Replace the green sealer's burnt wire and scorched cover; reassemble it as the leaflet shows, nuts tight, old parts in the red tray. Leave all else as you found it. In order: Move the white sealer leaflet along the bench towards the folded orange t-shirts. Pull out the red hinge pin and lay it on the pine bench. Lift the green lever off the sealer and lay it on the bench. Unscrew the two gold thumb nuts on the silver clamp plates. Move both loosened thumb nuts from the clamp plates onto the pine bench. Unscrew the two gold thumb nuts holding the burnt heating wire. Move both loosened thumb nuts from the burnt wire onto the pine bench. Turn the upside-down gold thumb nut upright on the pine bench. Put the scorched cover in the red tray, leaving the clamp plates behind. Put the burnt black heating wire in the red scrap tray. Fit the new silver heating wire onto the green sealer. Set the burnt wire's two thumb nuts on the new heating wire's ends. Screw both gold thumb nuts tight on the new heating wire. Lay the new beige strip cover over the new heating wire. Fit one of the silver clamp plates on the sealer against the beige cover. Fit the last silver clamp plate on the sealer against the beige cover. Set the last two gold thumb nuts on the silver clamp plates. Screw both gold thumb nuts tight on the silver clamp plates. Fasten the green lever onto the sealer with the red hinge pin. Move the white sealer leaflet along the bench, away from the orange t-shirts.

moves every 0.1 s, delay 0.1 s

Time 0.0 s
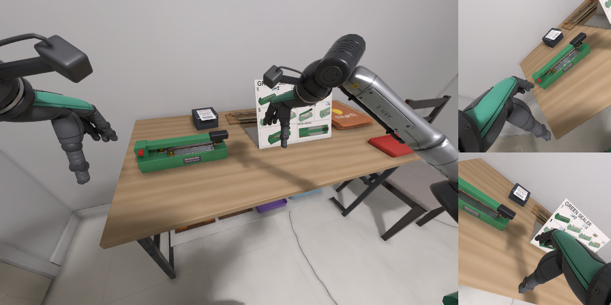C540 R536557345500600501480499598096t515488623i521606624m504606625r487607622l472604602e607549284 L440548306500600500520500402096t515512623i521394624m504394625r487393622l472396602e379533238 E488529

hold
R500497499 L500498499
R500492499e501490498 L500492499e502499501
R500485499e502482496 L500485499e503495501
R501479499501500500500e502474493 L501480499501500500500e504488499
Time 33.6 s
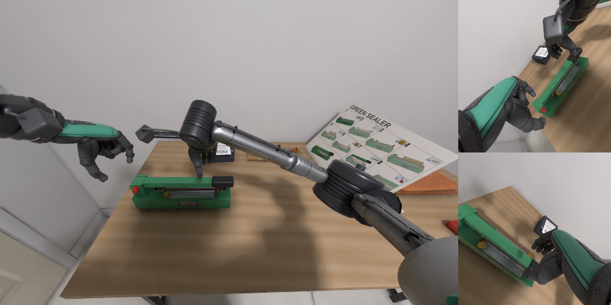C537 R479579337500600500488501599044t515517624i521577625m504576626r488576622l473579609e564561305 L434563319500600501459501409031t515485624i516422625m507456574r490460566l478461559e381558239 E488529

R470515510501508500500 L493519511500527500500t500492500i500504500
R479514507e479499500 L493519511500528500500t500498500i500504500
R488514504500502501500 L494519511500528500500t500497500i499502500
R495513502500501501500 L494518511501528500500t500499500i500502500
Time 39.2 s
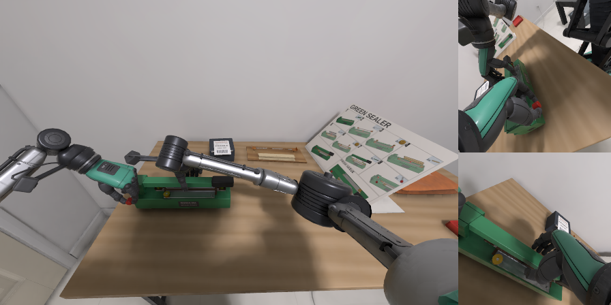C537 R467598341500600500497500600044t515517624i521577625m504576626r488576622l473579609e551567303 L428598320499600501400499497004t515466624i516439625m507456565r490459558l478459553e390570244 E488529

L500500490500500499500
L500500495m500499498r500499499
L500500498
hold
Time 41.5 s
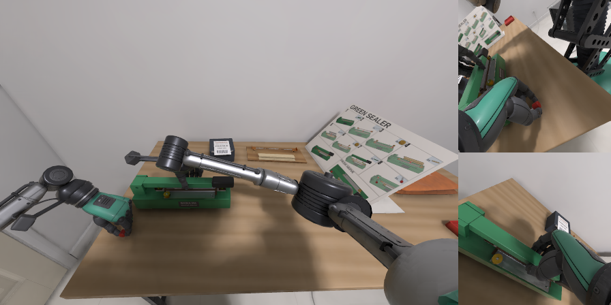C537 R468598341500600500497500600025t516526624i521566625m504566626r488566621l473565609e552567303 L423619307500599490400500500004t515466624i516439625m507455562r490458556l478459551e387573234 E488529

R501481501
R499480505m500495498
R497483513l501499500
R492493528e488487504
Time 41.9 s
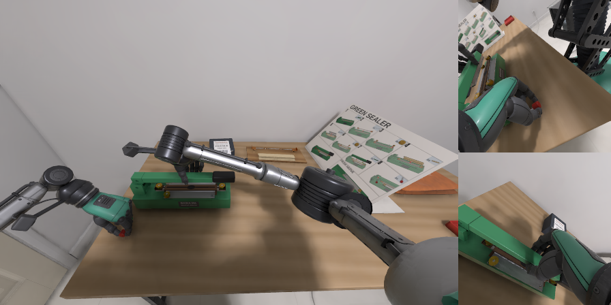C537 R468591342500600500497500600025t515526625i521566625m504566626r488566621l472565609e551564304 L423619307500599490400500500004t515466624i516439625m507455562r490458556l478459551e387573234 E488529

R487505540e482488502
R486521544501501500500e479495499
R487533542e478501496
R489538538e477503495
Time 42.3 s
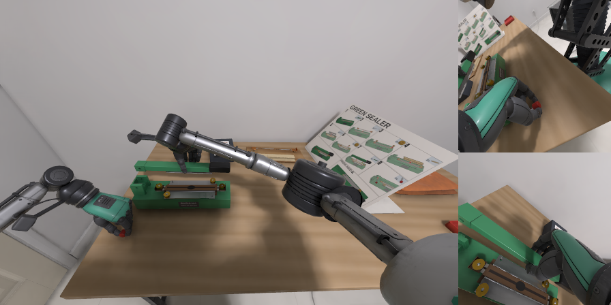C537 R463595358501600499498501600025t516526625i521566625m504566625r488566621l473564609e542561304 L423619307500599490400500500004t515466624i516439625m507455562r490458556l478459551e387574234 E488529

R490536533
R493529522t499514497l499500500
R497521511
R499511504
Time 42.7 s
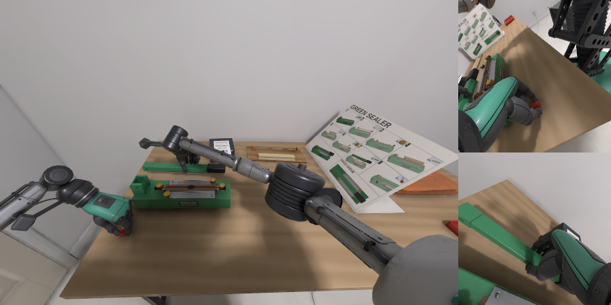C537 R459608369501600499498501600025t516526625i521566625m504566625r488566621l473564609e534561302 L423619307500599490400500500004t515466624i516439625m507455562r490458556l478459551e387573234 E488529

R500505501
hold
hold
hold
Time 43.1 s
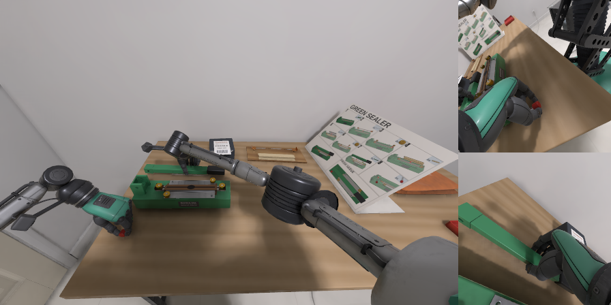C537 R459612371500600500498500600025t515526625i521566625m504566625r488566621l472564609e533562301 L423619307500599490400500500004t515466624i516439625m507455562r490458556l478459551e387573234 E488529

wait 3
R500502500499499500500 Lt500492498i501507498
R500505500498498499500 Lt500497499i500503499
R500507500497498499500 Lt500501500i500499500
R500505500497498499500e496495500 Lt500501500i500499500
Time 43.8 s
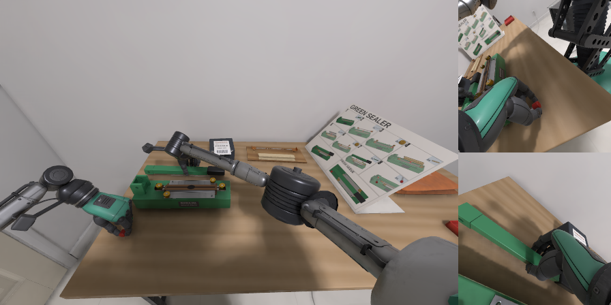C537 R459613371501600499497501600025t515526625i521566625m504566625r488566621l472564609e533562301 L423619307500599490400500500005t515466624i515438625m507455562r490458556l478459551e387573234 E488529

R500503500e498493502 Lt500502500i500498500
Re500494502 L501498499t500502500i500498500
R501499500500500500500 L501492499t500504500i500496500
Re501496502 L500485500t500505500i500497500m500501503r500501502l500501502
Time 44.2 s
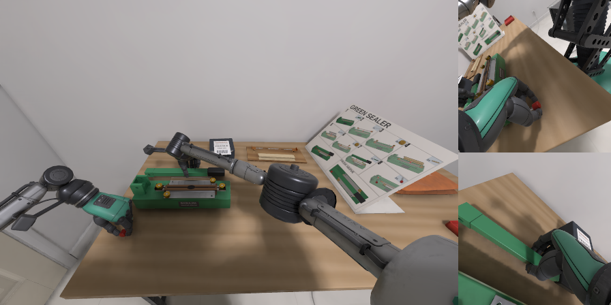C537 R459615371502600496495504600025t515526625i521566625m504566625r488566621l472564609e532561301 L423619307500599490400500500008t515469624i515436625m507455562r490458556l478459551e387573234 E488529

R500499500 L500482500m500502507r500501504l501503503
L500484500t500503500i500499500m500501508r501503505l501502505
L500489499m499501507r500501506l501501503
Lm499500505l500500502
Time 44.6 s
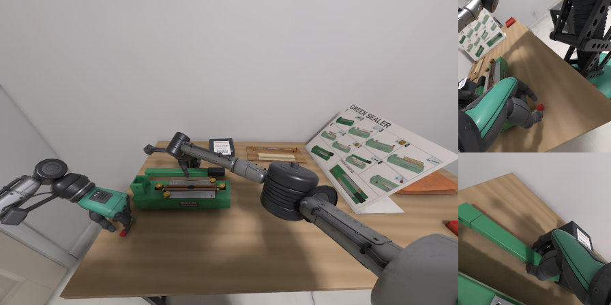C537 R459615371502600496495504600025t515526625i521566625m504566625r488566621l472564609e532560301 L423612307500599490400500500014t515473624i515433625m507457568r490459560l478461554e386572234 E488529

Lm500500502r500499503l500500502
Lm500500502r500500502
L500499500m500499502r500500502l501500502
Ll501500502
Lr500500501
Ll500500501
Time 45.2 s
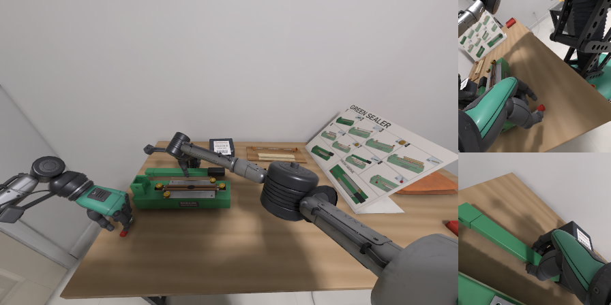C537 R459615371502600496495504600025t515526625i521566625m504566625r488566621l472564609e532560301 L423611307500599490400500500015t515474624i515432625m506456574r490460566l479461559e386571234 E488529

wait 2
R500500500t499507498i500497499m500497499r500499500 L507496506501503500500t500496500i499504500
Rt500501500i500499500m500499500r500499500e501496502 L516491513501506500500
Rt500499500i500501500m500501500r500501500l500501500 L525486522502510500500i500504500
Rt500499500i500502500m500502500r500502500l500502500 L531483527503513499500t500496500i500504500
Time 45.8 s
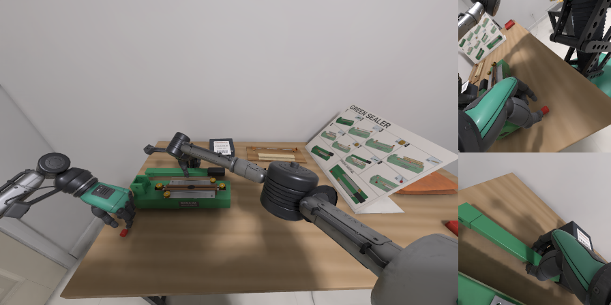C537 R459615371502600496495504600026t515525625i521566625m504566625r488566621l472564609e532559302 L426609310500600491400500504011t515472624i515435625m506456574r490460566l479461559e388572238 E488529

Rt500498500i500503500m500503500r500503500l500503500e501496501 L535480531504515499500i500504500
R501497499t500498500i500503500m500503500r500504500l500504500 L536480531505515499500t500497500i500504500
R501488499t500492499i500508500m500508500r500509500l500513500 L535480530505515500500t500497500i500505500
R504478497500501500500t500494499l500512500 L533481528504514500500t500497500i500505500
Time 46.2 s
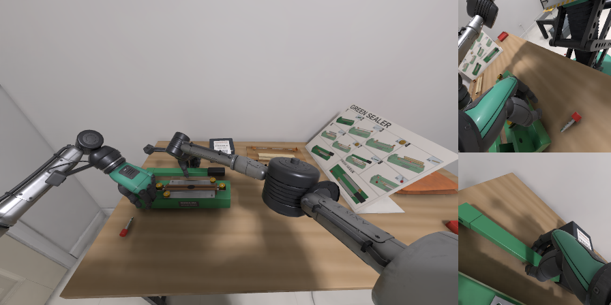C537 R459615371502600496495504600031t515523625i521569625m504569626r488569621l472567609e532557302 L439602322500600496403501524005t515468624i515439625m506456574r490460566l479461559e398572255 E488529

R514472490500508500500m500506500 L526485522503510500500t500497500
R526472482501515500500t500499500 L518490515502507500500t500496500i500502500
R535473474502521500500 L509495507t500498499i500503499m500500499
R541473469501525500500 L503497503t500494498i501508497m500500497r500500498l500499498
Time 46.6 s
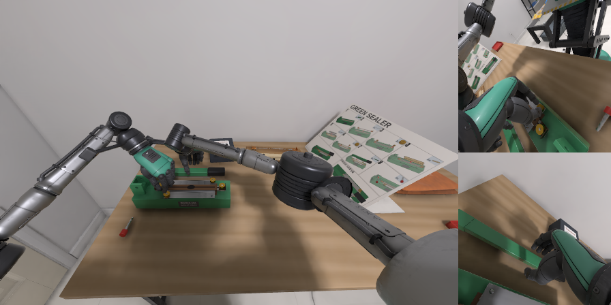C537 R464605367501600497505503600044t515517624i521576625m504576626r488576621l472578609e540555305 L450596331500600499408500539000t515464624i516444625m506456574r490460566l479461559e408567267 E488529

R544474467501526499500t500501500e531497504 Lt500501500i500501500m500501500r500500501l501500500
R543475468501525499500 L500499500t500497499i500503499m500501500r500500499
R534480475501521499500 Lt501494498i501505498m500500498r500500498l500500498
R524486483500515499500e512494501 Lt501491498i501508497m500500497l501500497
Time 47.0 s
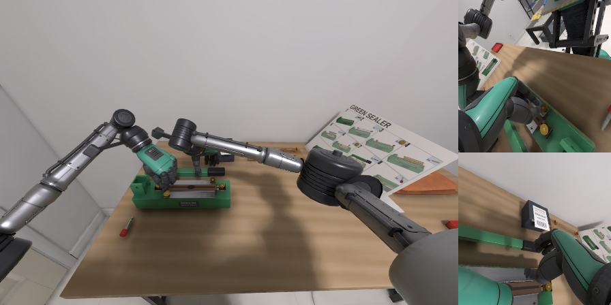C537 R482594354500600500539500592044t515517624i521576625m504577626r488576621l472579609e554555307 L451595332500600500408500540000t515462623i516447625m506457573r490460566l479461559e409567269 E488529

R513493491499508499500e507491502 Lm500500497r500500497
R505496496e503491502 Lt500501500i500499500m500500497r500500497l501499498
Re500493502 Lt500503501i499496501m500500504r500500503l500500503
Lm500500502r500499503l500500502
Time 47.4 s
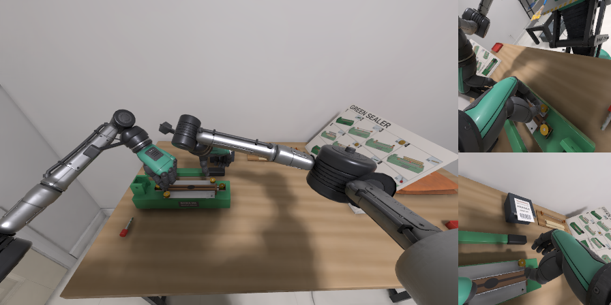C537 R488590349500600501552499586043t515517624i521576625m504577626r488576621l472579609e558552308 L451595332500600500408500540000t515460623i517448624m506457569r490460562l479460555e409567269 E488529

Re501492501 Lm500500502l500501503
Li500499501m500500502r500500502l500500502
Lm500500502
hold
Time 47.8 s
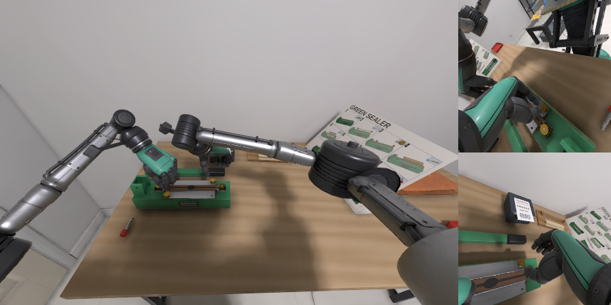C537 R488590350500600500552499586043t515517624i521576625m504577626r488576621l472579609e558550308 L451596333500600500408500540000t515462624i516444626m506457573r490459566l479461559e409567269 E488529

hold
hold
Rt500497501i500505501m500495498r500499500
Rt500488502i498514502m501482488r500488496l501494500
Rt500478500i496523500m502470468r501468476l504476492
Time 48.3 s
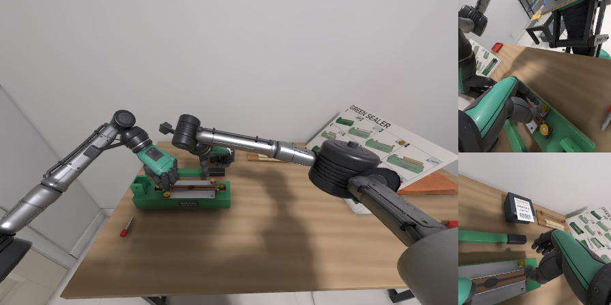C537 R488590350500600500552500586045t515516625i521579626m504574624r488576621l472578609e558550308 L451596332500600500408500540000t515462624i516444626m506457574r490460566l479461560e409567269 E488529

Rt500475498i495523498m502473459r502465456l507461471
Rt500482497i496516497m502486466r499479454l505468456
Rt500490498r500495471l503485462
Rm500498493r501500490l500499478
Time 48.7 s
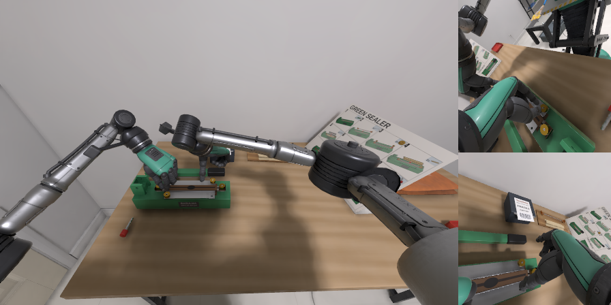C537 R488590350500600500552500586069t515490624i516605624m506543581r489540574l479538574e558550308 L451596332500600500408500540000t515462624i516444626m506457574r490460566l479461560e409567269 E488529

Rm500500495r501500498
Rr501500498l500501497
Rt501504501i503503499
Ri503500500
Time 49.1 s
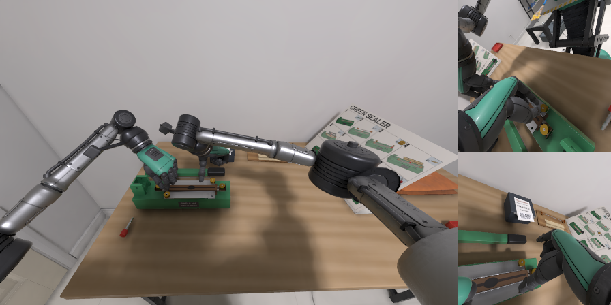C537 R488590350500600500552500586071t515488623i515605624m506543575r490540568l478539560e558550308 L451596332500600500408500540000t515462624i516444626m506457574r490460566l479461560e409567269 E488529

Rt502514503i503494502
Rt501513503i503494502
Rt501513502i503494502
Rt501513502i503494502
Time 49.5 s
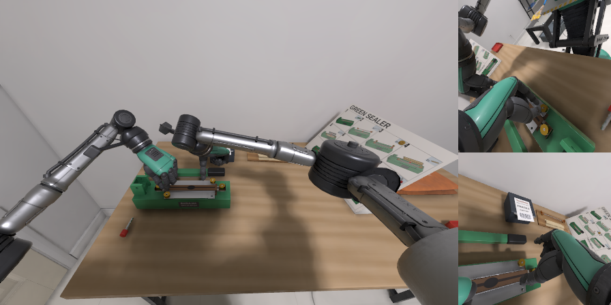C537 R488590350500600500552500586052t517502626i520595627m506543574r490540568l478539560e558550308 L451596332500600500408500540000t515462624i516444626m506457574r490460566l479461560e409567269 E488529

Rt501513501i502494501
Rt501512501i502494501
Rt502512500i502494501
Rt502511500i501494501
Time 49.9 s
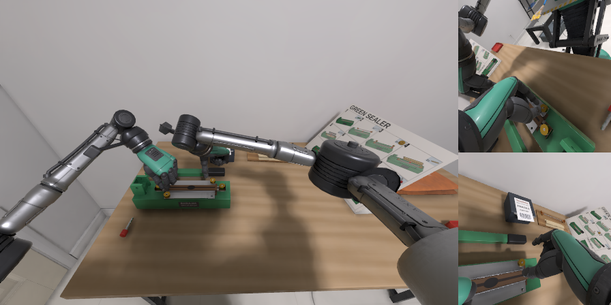C537 R488590350500600500552500586035t518515628i522589628m506543574r490540568l478539560e558550308 L451596332500600500408500540000t515462624i516444626m506457574r490460566l479461560e409567269 E488529

Rt501510500i500494501
Rt501507499i500494500
Ri500494500
R500501500t496512497i495512498r500500498
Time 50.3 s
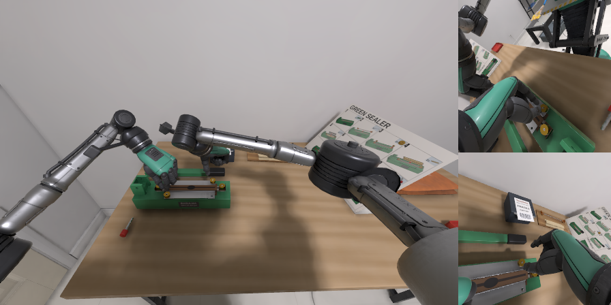C537 R488590350500600500552500586020t520527627i523581629m506543574r490540568l478539560e558550308 L451596332500600500408500540000t515462624i516444626m506457574r490460566l479461560e409567269 E488529

R500506500i492515496
R500511499t496508498
R500512499e501502500
R501510500i499498499
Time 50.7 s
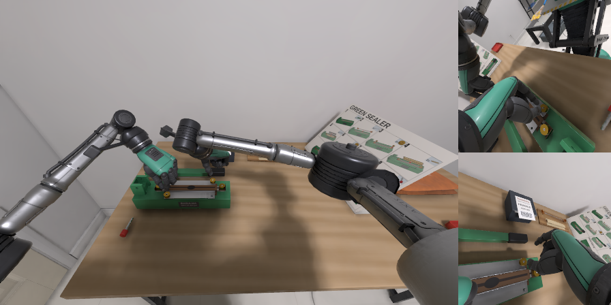C537 R488594349500600500552500586016t516537625i516594626m506543574r490540566l478539560e558551308 L451596332500600500408500540000t515462624i516444626m506457574r490460566l479461560e409567269 E488529

R501506500i500495500
R500503500i500494500
Ri500494500
Ri500495500
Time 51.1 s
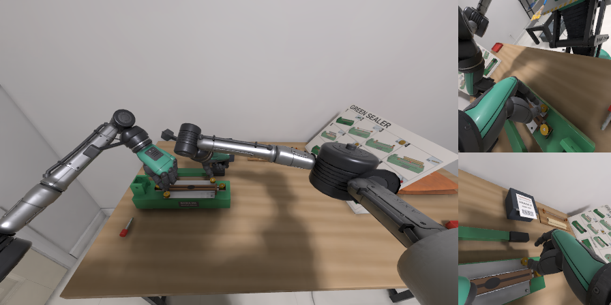C537 R488596350500600500552500586013t515538624i515589625m506543574r490540566l478539560e558551308 L451595332500600500408500540000t515462624i516444626m506457574r490460566l479461560e409567269 E488529

Rt500498500i500495500
Ri500495500
Ri500495500
Rt500498500i500495500
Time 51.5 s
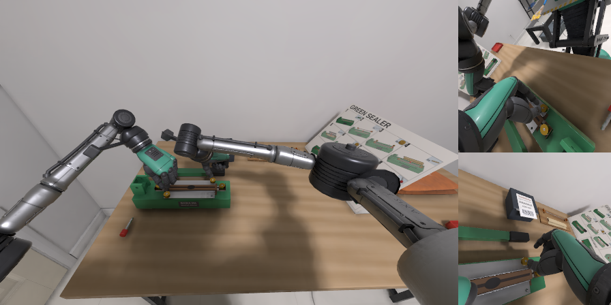C537 R488596349500600500552500586011t515536624i515582625m506543574r490540566l478539560e558552308 L451595332500600500408500540000t515462624i516444626m506457574r490460566l479461560e409567269 E488529

Ri500495500
Ri500495500
Rt500498500i500495500
Ri500495500
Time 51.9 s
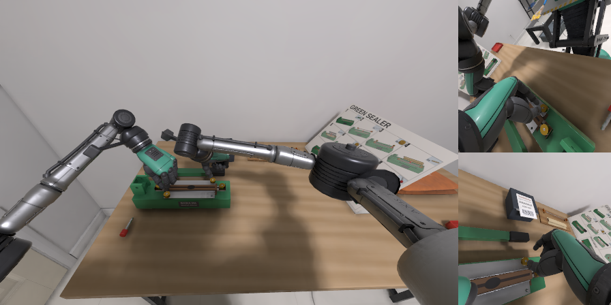C537 R488596349500600500552500586010t515535624i515576625m506543574r490540566l478539560e558552308 L451595332500600500408500540000t515462624i516444626m506457574r490460566l479461560e409567269 E488529

Ri500495500
Rt500499500i500495500
Rt500499500i500495500
Ri500495500
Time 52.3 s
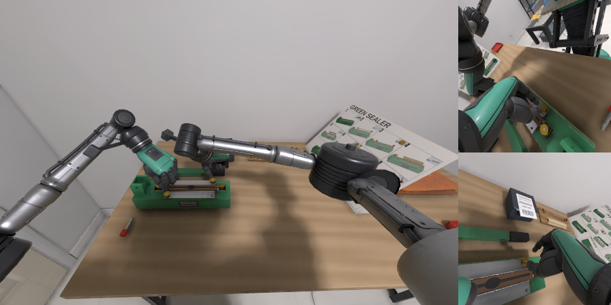C537 R488596349500600500552500586008t515533624i515570625m506543574r490540566l478539560e558552308 L451595332500600500408500540000t515462624i516444626m506457574r490460566l479461560e409567269 E488529

Rt500499500i500495500
Ri500495500
Ri500495500
Ri500495500
